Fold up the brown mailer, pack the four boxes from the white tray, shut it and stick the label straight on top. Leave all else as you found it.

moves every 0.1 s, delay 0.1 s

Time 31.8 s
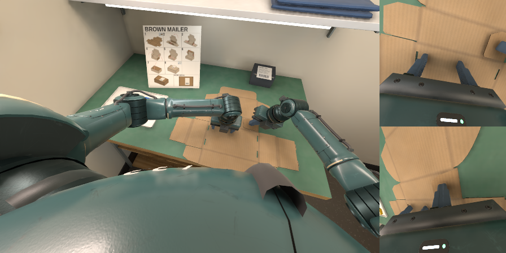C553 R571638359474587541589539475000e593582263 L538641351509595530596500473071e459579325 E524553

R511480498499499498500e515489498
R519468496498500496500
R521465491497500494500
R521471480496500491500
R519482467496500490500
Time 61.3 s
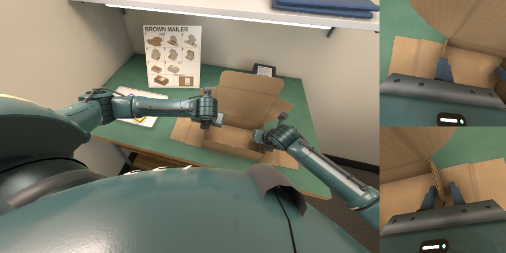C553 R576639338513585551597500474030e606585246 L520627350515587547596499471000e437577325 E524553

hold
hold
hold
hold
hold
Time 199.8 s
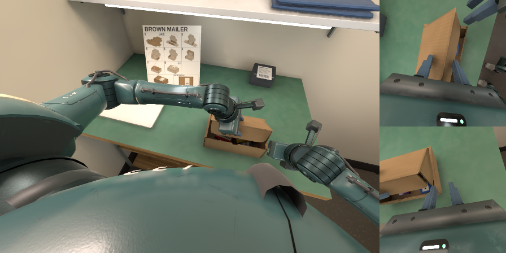C553 R580615316514576563598500478030e618579223 L546612331554580526479543412047e442569330 E524553

R541483498 L499517496513499497500
R541483497499500500505e517471482 L499513494506500498505
R541482497 L498509492494500501500
R532486498 L498504491486500503505e501491505
R516493499 L498503491483500504500e502490506
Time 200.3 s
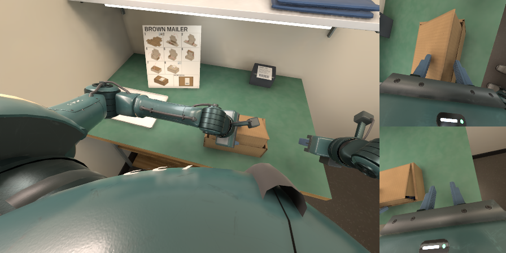C553 R599606314514577563598500478035e625567215 L545618328555578530480547414060e441573327 E524553

L499502492483501504506
L499502492483501504500
L499504493484500504500
L499511492486500504500
L499515494491500502500
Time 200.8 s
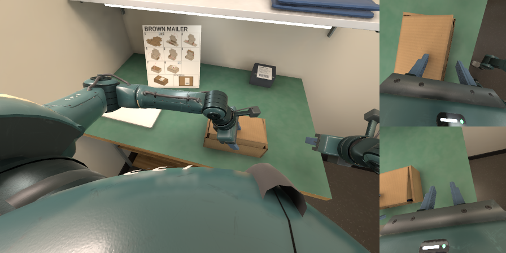C553 R601605314514577562598500478035e626564213 L544619324550587505477519404068e442569329 E524553

L499518496
L499515498500500500503
hold
L500505500
hold
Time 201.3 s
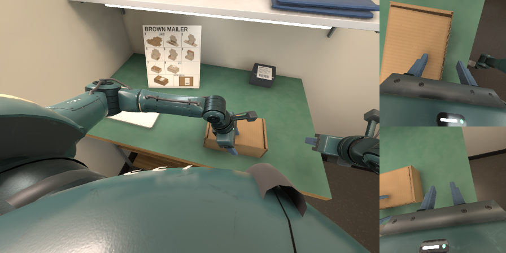C553 R601605314514577563598500478035e627565213 L544625322549587502477515404071e442572328 E524553

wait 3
L500490502502499502497
L501475503506498504490
L503468506513496506500
L502473509519494508493
L502476511522493509500
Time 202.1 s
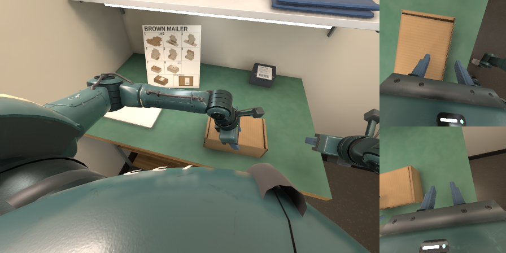C553 R601605314514577562598500478035e626564213 L544617323544589512479523405061e445568330 E524553

L503475511523493509493
L503474511523493509500
L502474510523493509493
L502474510522493509500
L502475509521493508500
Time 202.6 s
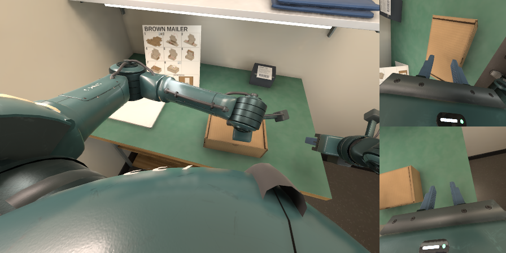C553 R601605314514577562598500478035e626564213 L545603329526581552484557419040e463560332 E524553

L501484506513496505500
hold
hold
L500501500500500500500
B500500501
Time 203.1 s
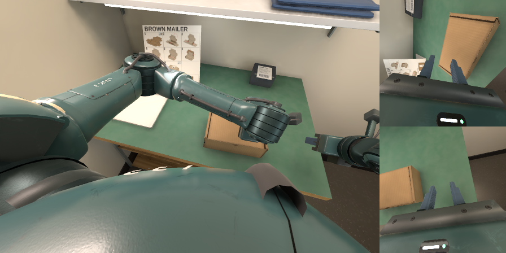C553 R601605314514577562598500478035e627564213 L546596332517571568484570431040e471556332 E524553

B502499510
B506497525
B510496543
B514495556
B515494564
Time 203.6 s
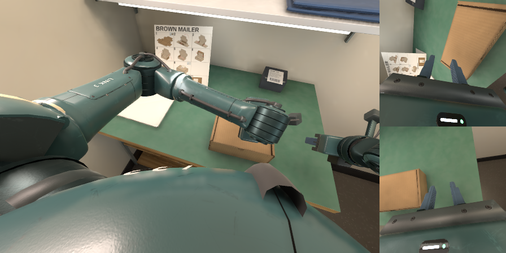C553 R601605314514577563598500478035e626564213 L546596332517571569484571431040e471556332 E524553

B516493566
B515494562
R500500500 B512495553
B508497538
B504498520
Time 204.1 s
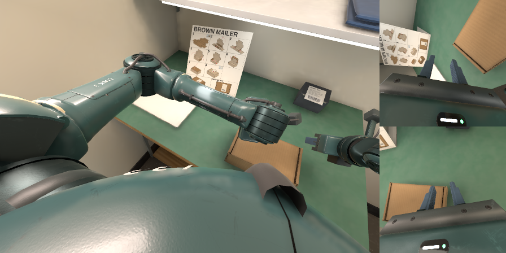C553 R601605314514577562598500478035e626564211 L546597332517571568484570431040e472556331 E524553

hold
hold
hold
L500500500
hold
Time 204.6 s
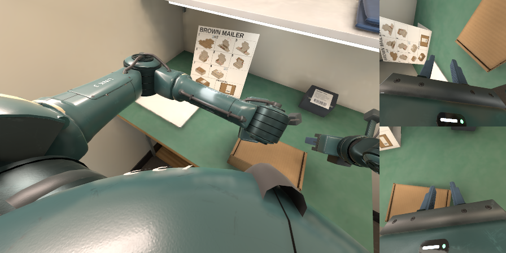C553 R601605314514577562598500478035e626565213 L546597332517571568484570431040e471556332 E524553

hold
R509500511499496491500
R518499522498493481497
R523499527497491477500
R523498527497491477500
R523498526497492477500
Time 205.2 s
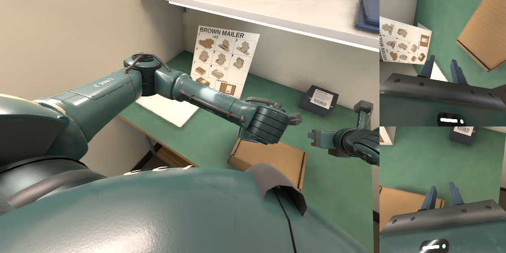C553 R609605323527573562596474489032e625567222 L546597332517571568484570431040e471556331 E524553

R522498527497492477500
R522499527497491478500
R522499527498491478497
R521500526498491478500
R521500527497492477500
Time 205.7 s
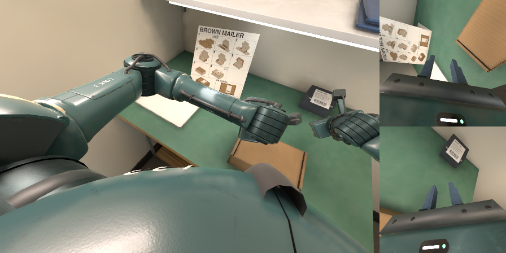C553 R619605336544563564580441504029e623568232 L546597332517571569484570431040e471556332 E524553

R521500527497492477500e495498519
R521500527498491477500e495497518
R521501527498491478500
R520501527497491478497
R520501528497491477500
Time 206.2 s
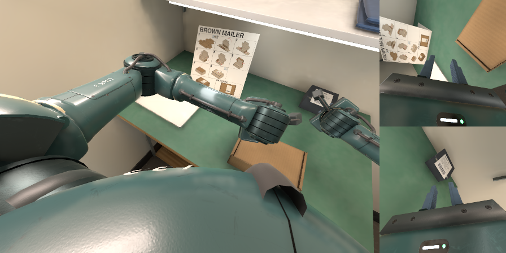C553 R631605350556545569547414518029e619567242 L546596332517571569484571431040e471556332 E524553

R518501526498492479500
R511502516499495487500
R504503505
hold
hold
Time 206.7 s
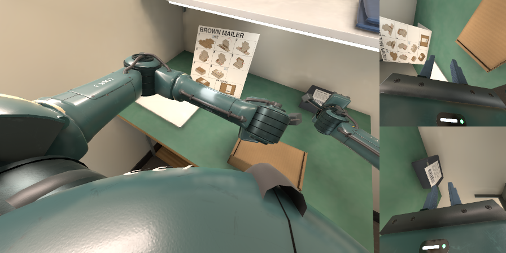C553 R638606360559531574519405525026e615568249 L546596332517571569484570431040e471556332 E524553

hold
R504514506500499500500
R509528513
R511533516500498500500
R511529516
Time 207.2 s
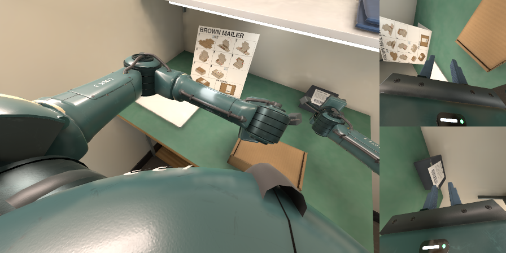C553 R640612363559531575519405525026e612571252 L546596332517571569484571431040e471556332 E524553

R512520516
R512511517
R512504517501500500500
R511502515
R507500509
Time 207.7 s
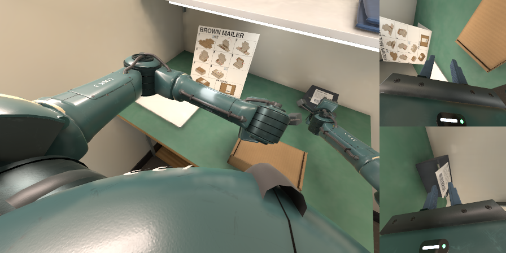C553 R646622372558531576518405525026e600573264 L546596332517571569484570431040e471556332 E524553

R502500503
hold
R500500500500500500474
R500500500
hold
